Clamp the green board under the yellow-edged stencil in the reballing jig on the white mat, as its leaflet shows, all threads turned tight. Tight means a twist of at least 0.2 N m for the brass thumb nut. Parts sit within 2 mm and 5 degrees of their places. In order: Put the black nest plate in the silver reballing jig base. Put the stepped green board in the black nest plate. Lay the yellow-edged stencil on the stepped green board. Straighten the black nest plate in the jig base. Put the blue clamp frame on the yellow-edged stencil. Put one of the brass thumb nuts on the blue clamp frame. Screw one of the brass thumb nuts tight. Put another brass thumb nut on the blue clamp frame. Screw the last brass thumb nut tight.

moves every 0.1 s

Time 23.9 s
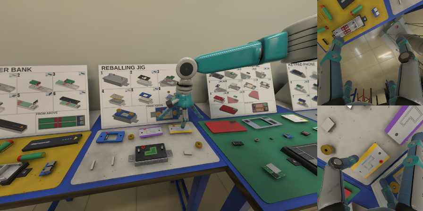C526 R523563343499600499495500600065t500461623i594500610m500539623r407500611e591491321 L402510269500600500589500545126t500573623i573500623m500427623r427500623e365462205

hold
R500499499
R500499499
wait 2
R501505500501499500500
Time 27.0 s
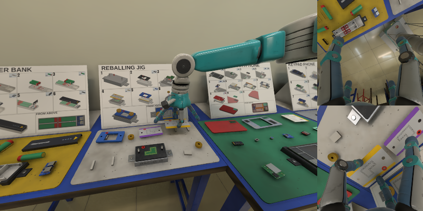C526 R517560336499600501490499600042t500472623i586500616m500528622r412500616e587491322 L402510269500600500589500545126t500573623i573500623m500427623r427500623e365462205

R468496463500499500500e473505505
R468499464500498500500r501500501
R468499464
R471500467500499500500
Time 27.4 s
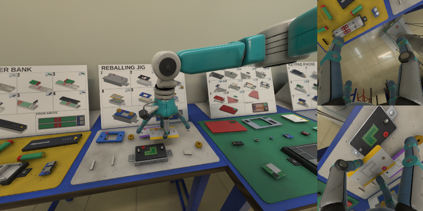C526 R502559320500600501488499599041t500473623i586500617m500527622r413500616e574495324 L402510269500600500589500545126t500573623i573500623m500427623r427500623e365462205

R475500471500498500500
R482501479
R489503486499499500500
R495504492499499501500
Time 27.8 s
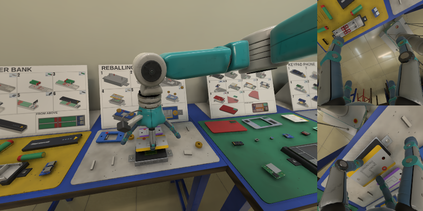C526 R494560310500600500486500599041t500473623i586500617m500527622r414500617e565498323 L402510269500600500589500545126t500573623i573500623m500427623r427500623e365462205

R499505497500499501500
R500503499
hold
hold
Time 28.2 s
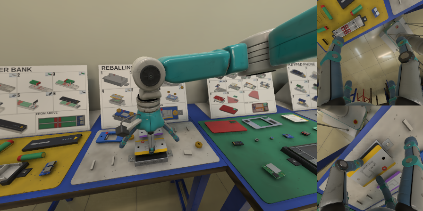C526 R493562310499600500485500599041t500473623i586500617m500527622r414500617e565499322 L402510269500600500589500545126t500573623i573500623m500427623r427500623e365462205

hold
R500501500499500499500
R500504500
R500504500499500500500
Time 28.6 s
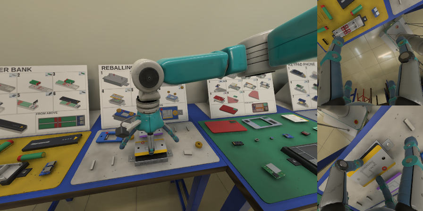C526 R493563310500600499485501599041t500473623i586500617m500527622r414500617e564500322 L401510269500600500589500545126t500573623i573500623m500427623r427500623e365462205

R501504500
R501504500
R500504499
R500503499
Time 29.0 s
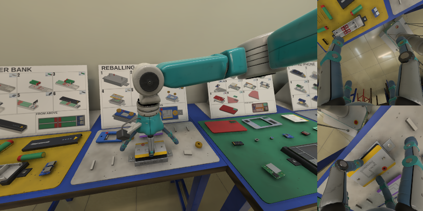C526 R493566310500600498485502599040t500473623i586500617m500527622r414500617e564501322 L401510269500600500589500545126t500573623i573500623m500427623r427500623e365462205

R501502499
hold
R500500499
hold
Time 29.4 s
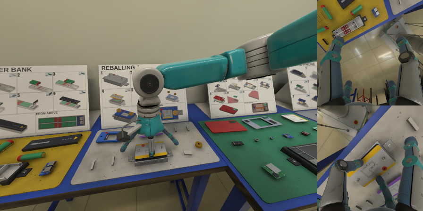C526 R493566310500600498485502599040t500473623i586500617m500527622r414500617e564502322 L402510269500600500589500545126t500573623i573500623m500427623r427500623e365462205

R500499500
R501499500
hold
hold
R500499499
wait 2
R500500499
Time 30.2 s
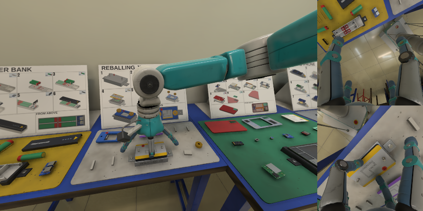C526 R493567310500600498485502599040t500473623i586500617m500526622r414500617e564502321 L402510269500600500589500545126t500573623i573500623m500427623r427500623e365462205

R500501499
R501501500
R501501500
hold
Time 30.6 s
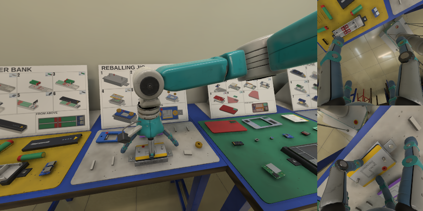C526 R493568310500600498485502599040t500473623i586500617m500526622r414500617e564502321 L402510269500600500589500545126t500573623i573500623m500427623r427500623e365462205

R500500499
R500500499
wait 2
Rt500501499i501500499m500499500r499500499
R500498499t500496500i505500497m500505501r495500496
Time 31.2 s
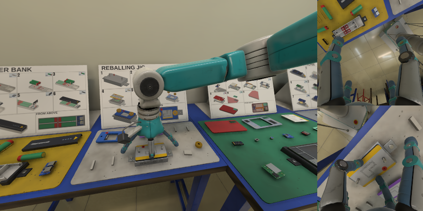C526 R493568310500600498485501599040t500473622i586500616m500526622r414500616e564502321 L402510269500600500589500545126t500573623i573500623m500427623r427500623e365462205

Rt500490500i509500493m500511501r491500493
R500496500t500489501i509500493m500513501r491500493
R500492500
R500486500r497500497
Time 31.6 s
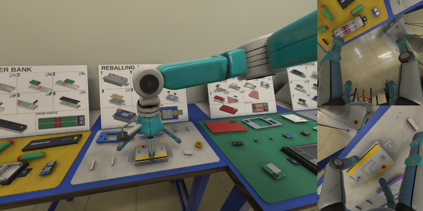C526 R493566310500600498485502599063t500462623i596500609m500538623r405500609e564502322 L402510269500600500589500545126t500573623i573500623m500427623r427500623e365462205

R495483502
R487482506500501500500t500499500r499500499
R474486512500502500500e475489502
R463492517501502500500e466491499
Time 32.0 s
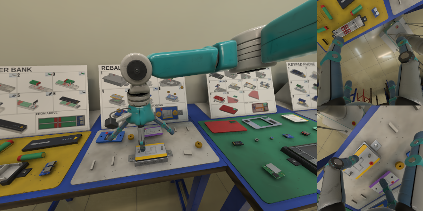C526 R484560314500600499487501599065t500461623i596500608m500539623r404500608e558498323 L401510269500600500589500545126t500573623i573500623m500427623r427500623e365462205

R459496519501502500500
R459498519500503500500
R459498519501503501500
R459498519501502501500
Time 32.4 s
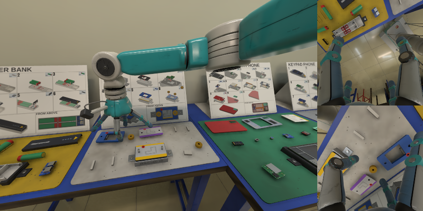C526 R466559323500600499491501600065t500461623i596500608m500539623r404500608e541496319 L402510269500600500589500545126t500573623i573500623m500427623r427500623e365462205

R463499518501502500500
R468500515501503500500
R477502511501503501500
R486503507501502501500
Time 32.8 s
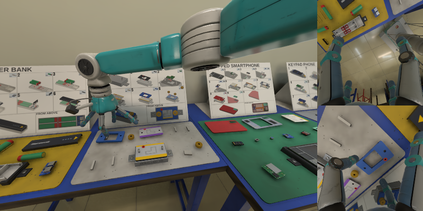C526 R454561329500600499495501600065t500461623i596500608m500539623r404500608e524494312 L402510269500600500589500545126t500573623i573500623m500427623r427500623e365462205

R493504504
R497504501501501500500
hold
R501500499
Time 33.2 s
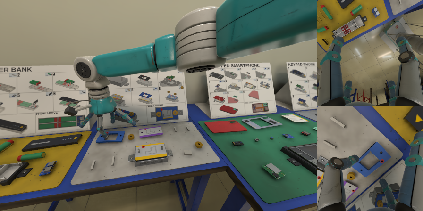C526 R452562330500600500496500600065t500461623i596500608m500539623r404500608e521495309 L402510269500600500589500545126t500573623i573500623m500427623r427500623e365462205

hold
hold
R500506500500500499500
R499513500500500498500
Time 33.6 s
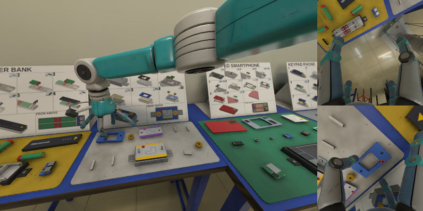C526 R452564330501600500496500600065t500461623i596500608m500539623r404500608e520495309 L402510269500600500589500545126t500573623i573500623m500427623r427500623e365462205

R499516500500500498500
R500515500
R501511500500500499500
R501507499
